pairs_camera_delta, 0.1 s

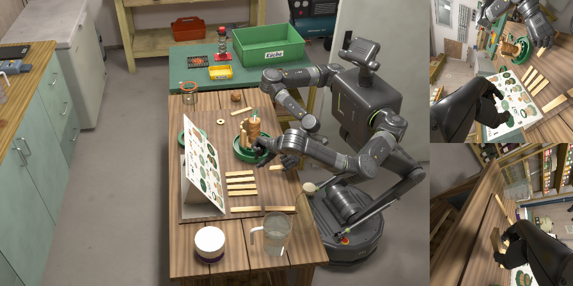R 306 104 1701, -49 57 65, -22 64 -73, 9, tips 15 30 124, 16 63 125, 7 45 63, -10 41 57, -22 41 52. L 161 67 1423, -50 68 54, 8 65 -75, 16, tips 15 -25 124, 15 -69 125, 7 -43 74, -10 -40 66, -22 -39 60. Base. Camera 1286, -4 -75 -66

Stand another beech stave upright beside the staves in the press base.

R: position x=+9 y=-28 z=+13 rotation rx=-1.5 ry=+10.1 rz=-0.8 grip=-9 thumb thumb_x=+2 thumb_y=+15 thumb_z=-4 index index_x=+2 index_y=-14 index_z=-4 middle middle_x=+0 middle_y=+0 middle_z=+1 ring ring_x=+0 ring_y=+0 ring_z=+0 little little_x=+0 little_y=+0 little_z=+0 | L: position x=+0 y=+0 z=+0 grip=+1 thumb thumb_x=+0 thumb_y=+0 thumb_z=+0 index index_x=+0 index_y=+0 index_z=+0 middle middle_x=+0 middle_y=+0 middle_z=+0 ring ring_x=+0 ring_y=+0 ring_z=+0 little little_x=+0 little_y=+0 little_z=+0 | base forward=+0 left=+0 turn_left=+0.0
